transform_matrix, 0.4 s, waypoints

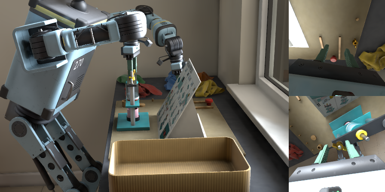R 314 72 230, 0 0 -100, -1 -100 0, 54. L 501 301 114, 17 1 -98, 0 100 1, 51. Base. Camera 784 -1714 654, -22 93 -28, 98 22 -3
right matrix: 1.000 -0.013 0.001 0.314 -0.013 -1.000 0.000 0.072 0.001 0.000 -1.000 0.230; gripper: 0.054
left matrix: -0.985 -0.003 0.173 0.501 -0.001 1.000 0.009 0.301 -0.173 0.009 -0.985 0.114; gripper: 0.051
base: 0.000 0.000 0.000

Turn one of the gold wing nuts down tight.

right matrix: 1.000 -0.014 0.000 0.312 -0.014 -1.000 -0.001 0.064 0.000 0.001 -1.000 0.231
left matrix: -0.985 -0.003 0.173 0.501 -0.001 1.000 0.010 0.301 -0.173 0.009 -0.985 0.114
